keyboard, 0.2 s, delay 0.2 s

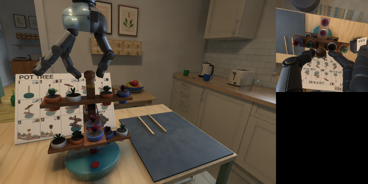R -146 70 418, 1 100 -1, -88 0 -47, 41, tips 0 -34 176, 30 121 161, 0 31 178, -30 125 157. Camera 399, 2 29 96, 100 -5 0

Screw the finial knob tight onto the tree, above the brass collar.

> s1 q20
